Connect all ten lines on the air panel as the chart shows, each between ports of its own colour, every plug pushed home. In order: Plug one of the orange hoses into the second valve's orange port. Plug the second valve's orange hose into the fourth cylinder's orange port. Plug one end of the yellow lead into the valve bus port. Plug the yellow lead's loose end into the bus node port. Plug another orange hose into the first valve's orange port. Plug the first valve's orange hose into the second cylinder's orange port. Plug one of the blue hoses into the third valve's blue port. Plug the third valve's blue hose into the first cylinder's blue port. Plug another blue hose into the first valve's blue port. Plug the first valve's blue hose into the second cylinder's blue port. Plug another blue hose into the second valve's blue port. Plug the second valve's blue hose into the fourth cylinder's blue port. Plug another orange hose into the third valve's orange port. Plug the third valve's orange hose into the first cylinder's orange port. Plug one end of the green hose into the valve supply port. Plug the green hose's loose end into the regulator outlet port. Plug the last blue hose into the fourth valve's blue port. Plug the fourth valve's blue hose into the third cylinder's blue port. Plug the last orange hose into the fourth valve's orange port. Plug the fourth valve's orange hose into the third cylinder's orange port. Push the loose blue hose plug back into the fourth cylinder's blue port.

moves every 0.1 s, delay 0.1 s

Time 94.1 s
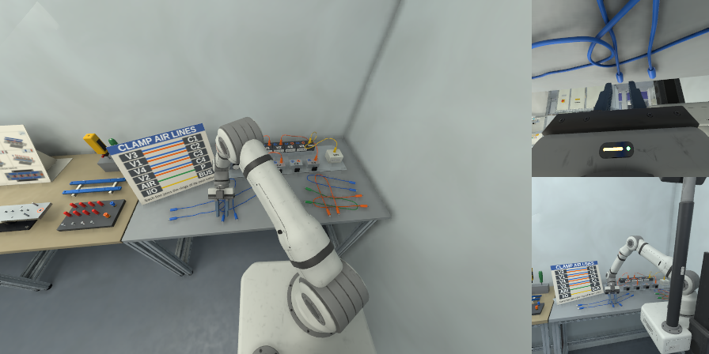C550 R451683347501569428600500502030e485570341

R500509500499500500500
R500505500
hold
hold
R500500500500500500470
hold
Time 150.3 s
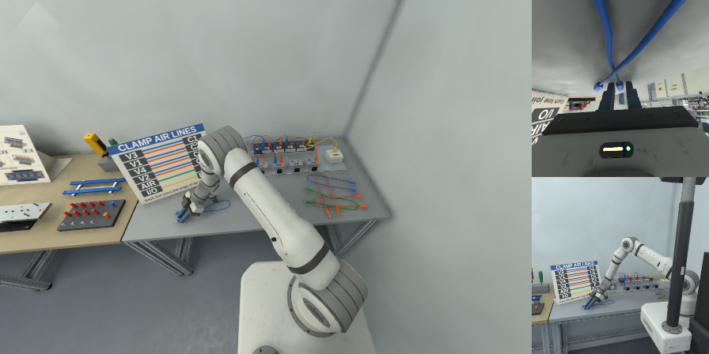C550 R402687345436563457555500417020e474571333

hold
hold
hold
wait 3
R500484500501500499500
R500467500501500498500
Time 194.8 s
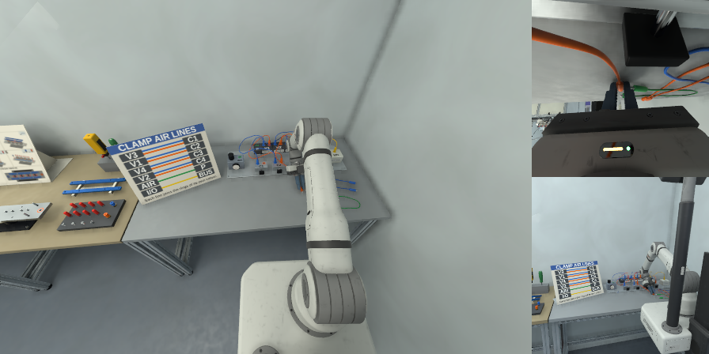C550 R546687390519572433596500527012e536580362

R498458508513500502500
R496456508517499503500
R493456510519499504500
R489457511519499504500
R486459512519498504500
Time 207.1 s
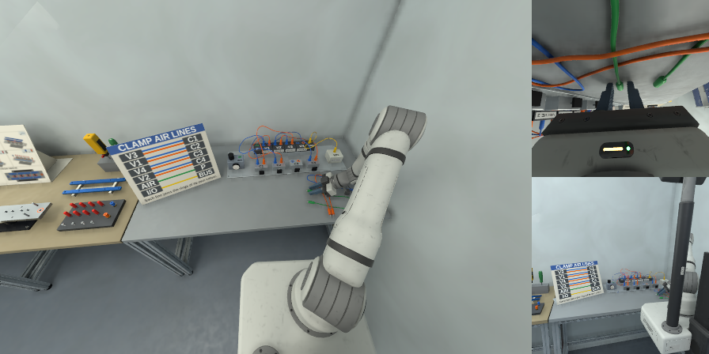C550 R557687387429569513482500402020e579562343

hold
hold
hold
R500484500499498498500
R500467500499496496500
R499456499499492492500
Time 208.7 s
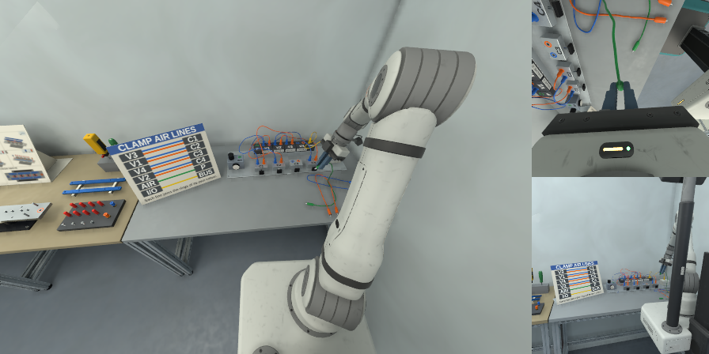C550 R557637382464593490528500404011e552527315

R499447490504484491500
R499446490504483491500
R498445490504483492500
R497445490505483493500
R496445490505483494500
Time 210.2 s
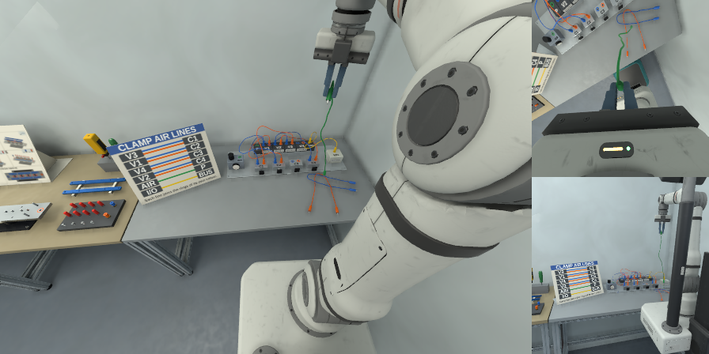C550 R539552366502600502595499469011e537513273

R451508482500483501500
R455523484499483501500
R463537487498483500500
R471547491498483500500
R478553498497483501500
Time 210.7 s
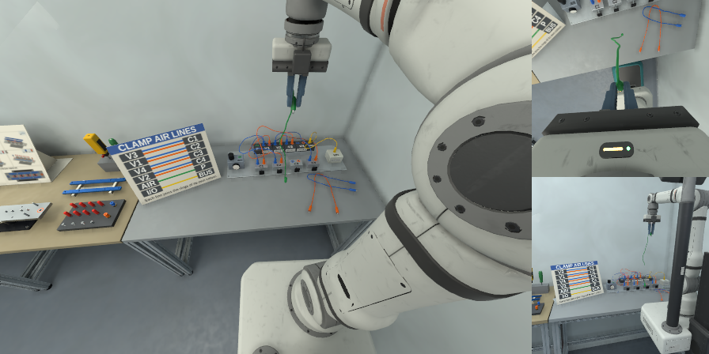C550 R516557357501600503600499500011e537513266

R482553504497483501500
R484549516496483500500
R485545526496483499500
R486539537495484498500
R488532543495484498500
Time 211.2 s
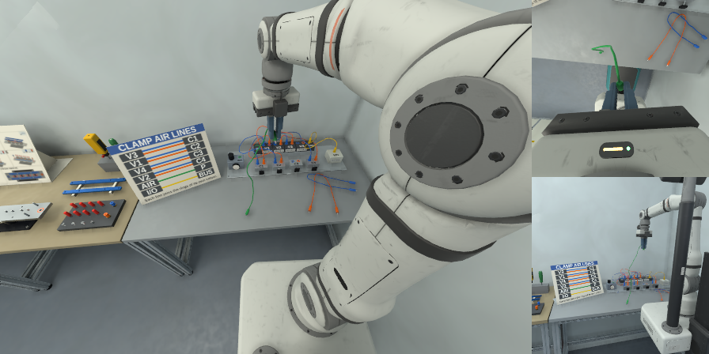C550 R506581360501600497596500528011e534514276

R489527546495483497500
R490526547494483496500
R489524548494484496500
R490522545494485496500
R494514528497490497500
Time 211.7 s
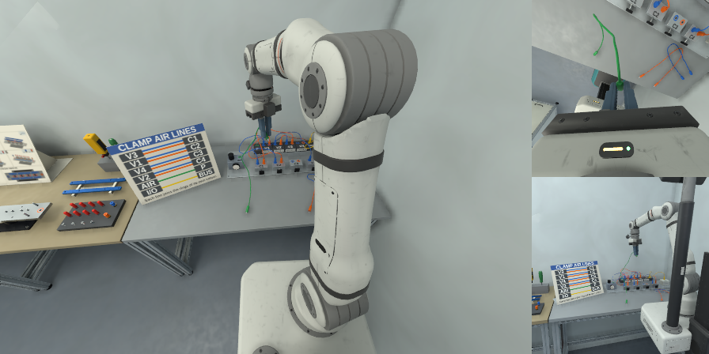C550 R500598383509599487583500556011e523523307

hold
hold
hold
hold
hold
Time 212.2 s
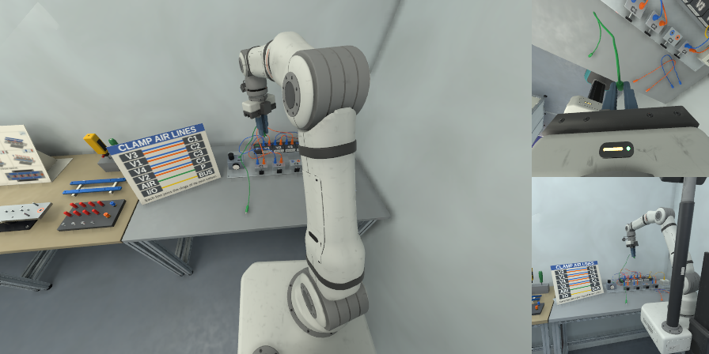C550 R498603393513598485576500565011e520527315

hold
hold
hold
hold
hold
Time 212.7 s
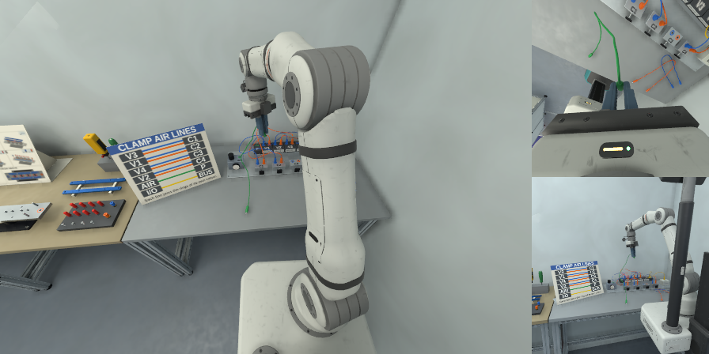C550 R498603393513598484576500565011e520527315

hold
hold
R497511520505500505500
R493522540511501509500
R492529550514501512500
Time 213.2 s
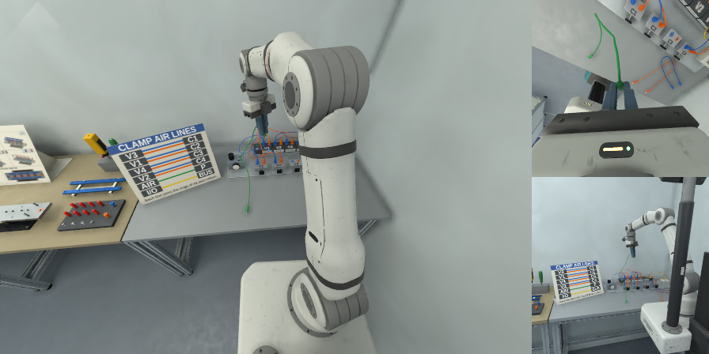C549 R498604396511599487576500565011e520528317

R491528550515501512500
R492527548515501512500
R492528549515501512500
R492529549515501512500
R491529548516501512500
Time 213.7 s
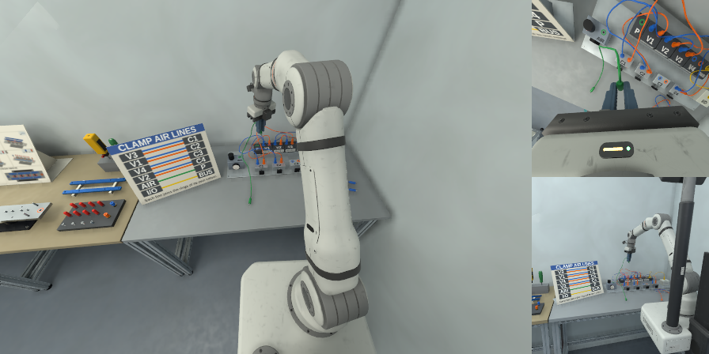C550 R493619421490599511577501564011e521535328

R492529547516501512500
R492530547515501511500
R493531546515502511500
R493533543514502511500
R494534535514501511500
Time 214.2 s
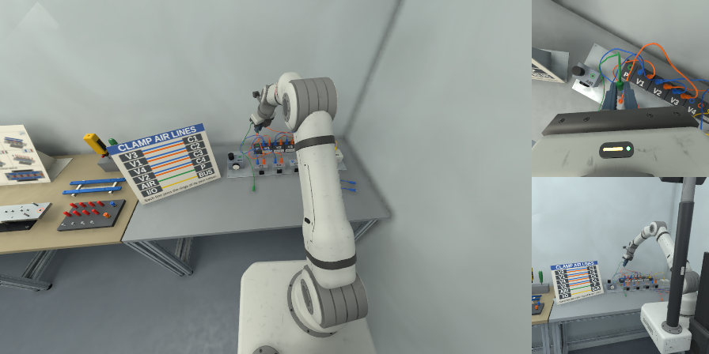C550 R489635446471589536578500562011e522546340

R496534528512501509500
R499532520509501506500
R499528513506501504500
R499524508
R499519505
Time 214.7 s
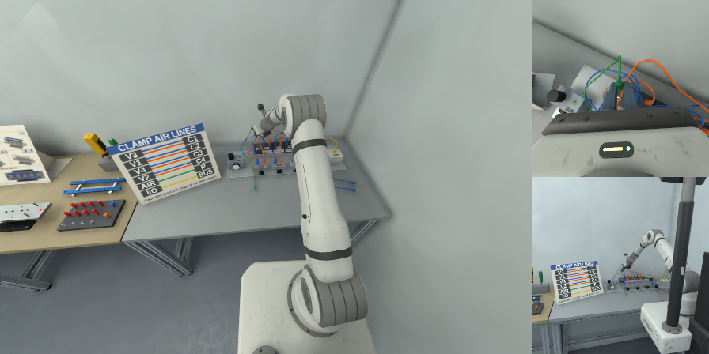C550 R487652459460576551579500561011e523559350

R500510503
R500503501
hold
hold
hold
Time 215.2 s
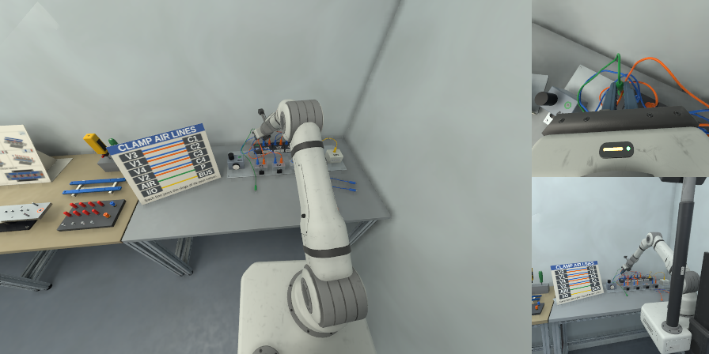C550 R486658461460575552580500561011e523563352

R500511499503499503500
R500522498507499505500
R501523499
R501515500502501501500
R500507500
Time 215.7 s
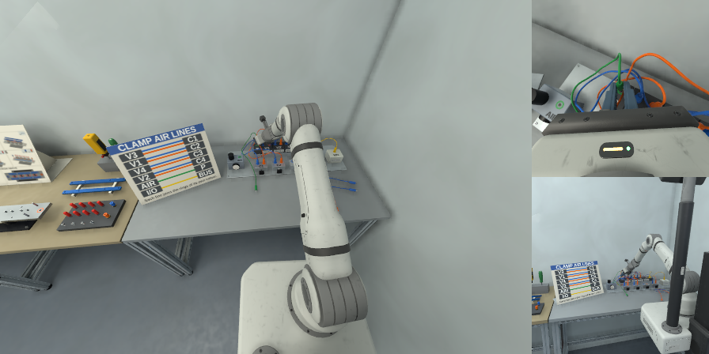C550 R486665460456570556579500561011e523566354

R500506499500500500500
R500506499
R501506500
R500507500
R500511499
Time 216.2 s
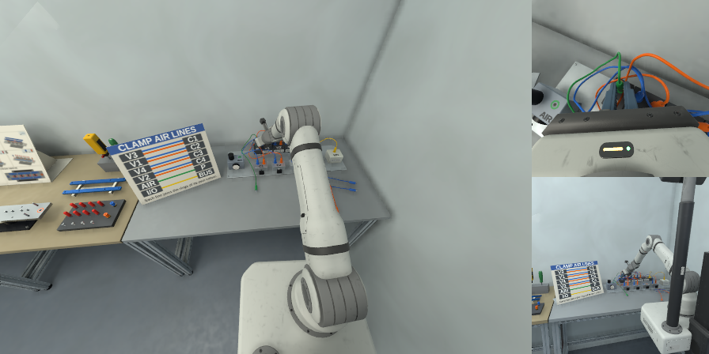C550 R486668460456570557579500561011e523568355

R500513499
R500516499
R500518499
hold
R500506499
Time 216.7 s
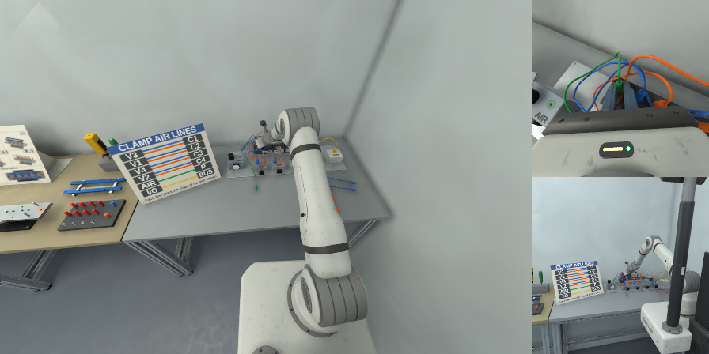C549 R486670461456568558579500561011e523570357

R500499499
R500497499
hold
hold
R500498499
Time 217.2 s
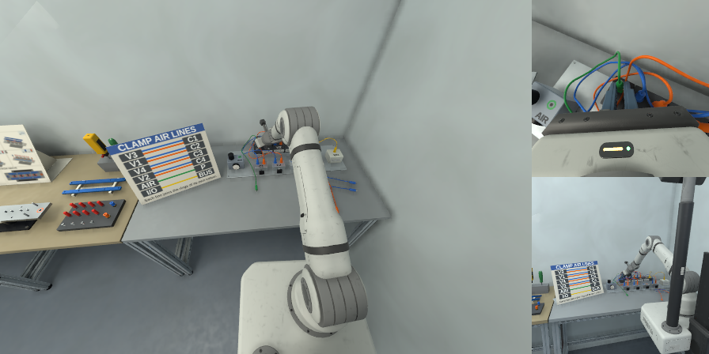C550 R486670460457570557579500561011e523569356

R500499499500500500510
hold
R500500499
hold
R502498498
R507488491
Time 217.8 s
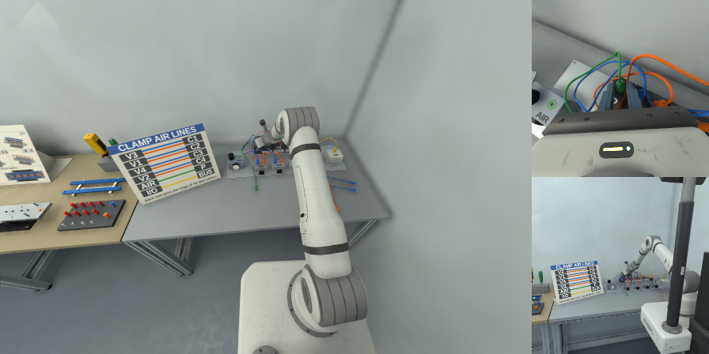C550 R486670460457570557579500561021e523569356

R512477483
R514474481497502498500
R512479483493503495508
R508483486491504494500
R507484486490504494500
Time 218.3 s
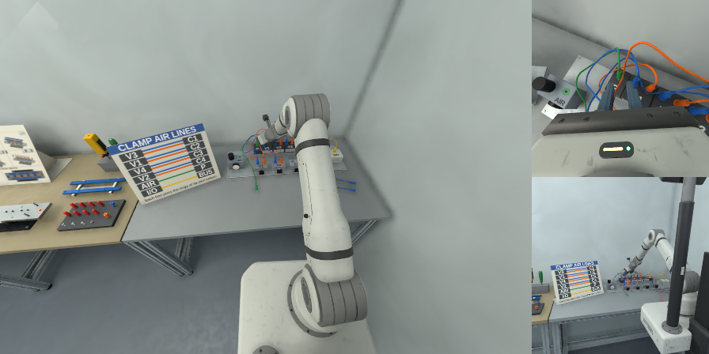C550 R492660452461575553581500559027e525558350

R507484484490505493500
R507484482489505492500
R505484477487506492500
R503484473485507492500
R500486469484507491500
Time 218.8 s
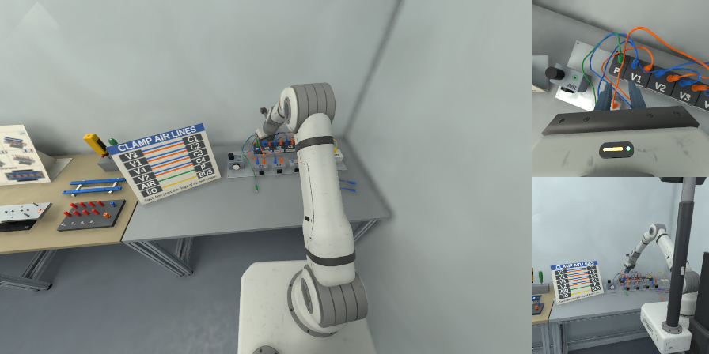C550 R495651442477589539586500551029e524549343

R497490468484507491500
R493495467484508492500
R492499466484508493500
R491505467483507493500
R492510468483507494500
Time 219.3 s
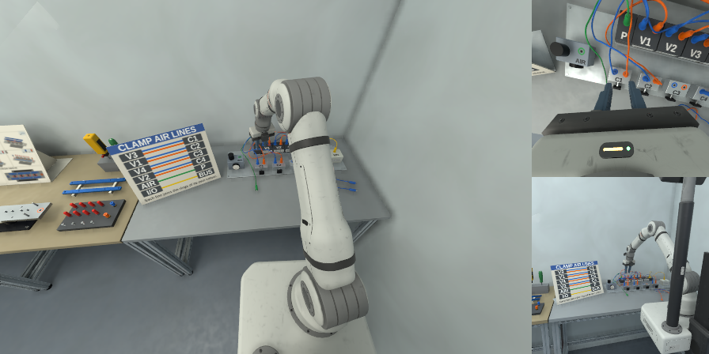C550 R493647426494599515592500538029e519544338

R492516469483507494500
R492519470483507495500
R493522472482507495500
R494524474482507496500
R494525475483507496500
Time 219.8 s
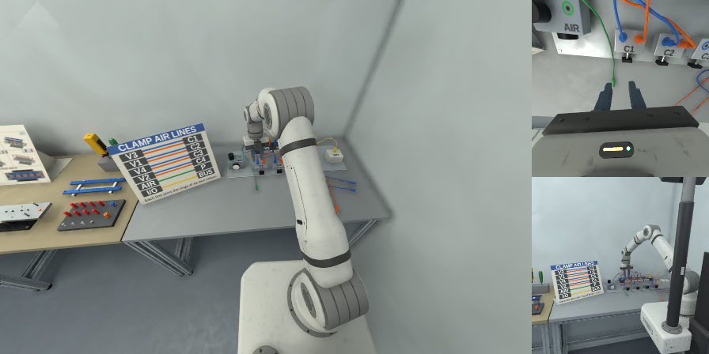C550 R490657410505599484597500526029e513551342

R494526476483507497500
R495528477483507497500
R496530480483506497500
R497530487484506498500
R498528493486506499500
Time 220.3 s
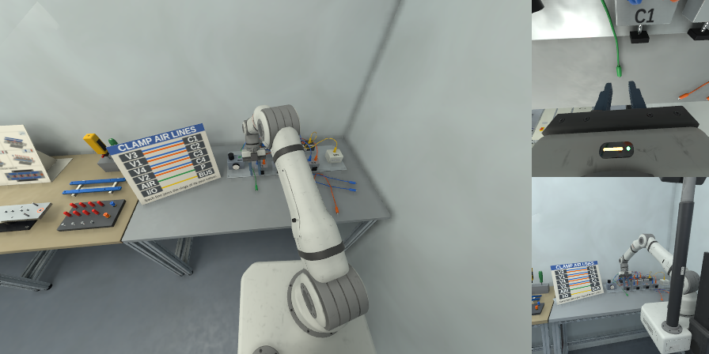C550 R487671398507588454599500514029e508566351

R500518497491504499500
hold
hold
hold
R501505494498499500500
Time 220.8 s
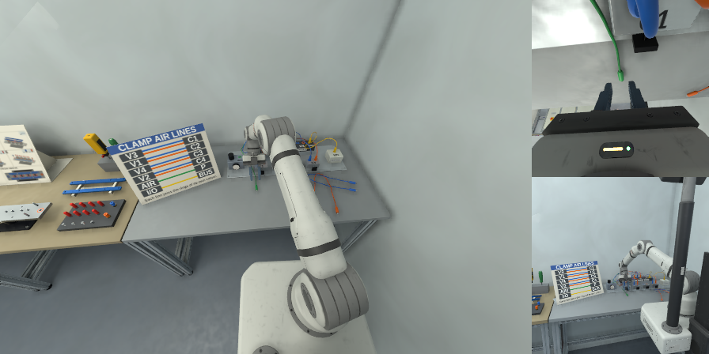C550 R487677397506583444600500509029e508577356

R502511487496498500500
R502514486495498500500
R502513490495499500500
R501512494497499500500
R501511497498499500500
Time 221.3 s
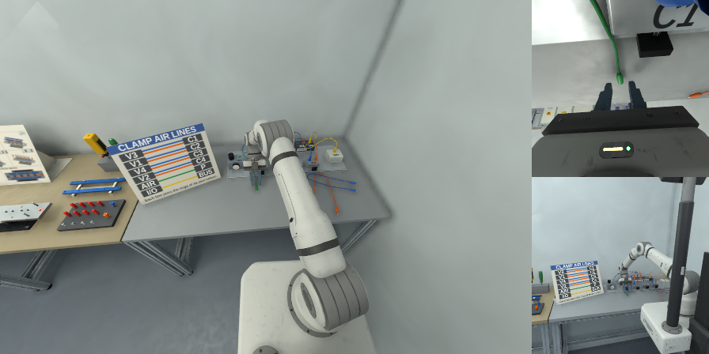C550 R488683392507579439599500512029e507580357

R500510499
R500509500
hold
hold
R500500500500500500471
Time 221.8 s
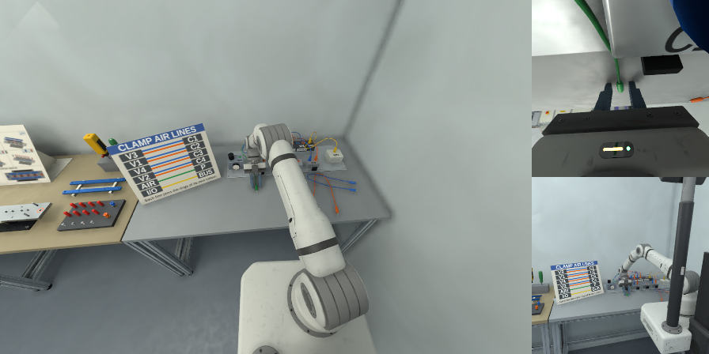C550 R488687392508578438599500512029e507584358

hold
hold
hold
hold
hold
hold
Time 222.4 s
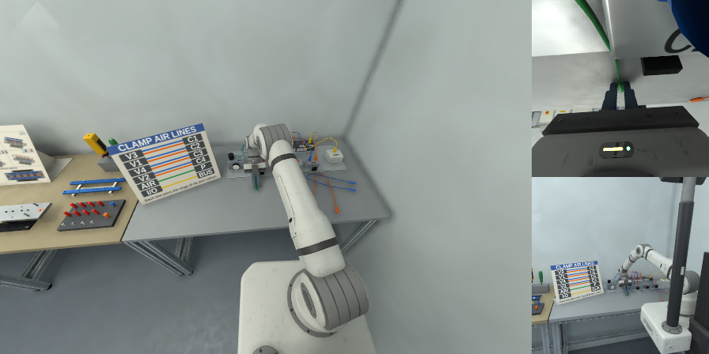C550 R488687392508578438599500512012e507584358

hold
R500485503503500500500
R500470506507499501500
R499461507512498502500
R499461507516497502500
R497461509518496503500
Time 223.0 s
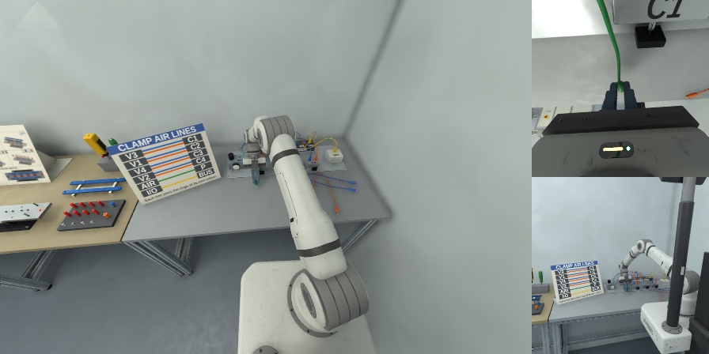C550 R487677394507584446599501514011e507573354

R496461510519496504500
R494461511519496504500
R493462512519496504500
R491463512519496504500
R491464513519497504500
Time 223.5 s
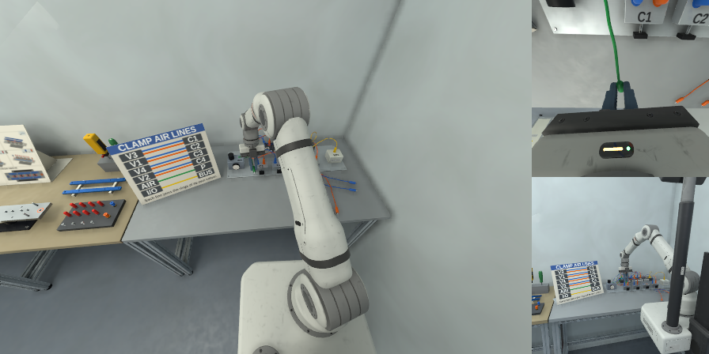C550 R485659399504596474598501520011e510549339

R490464513519497504500
R490464514519496505500
R489465515519496505500
R487467517518496505500
R485472521518496505500
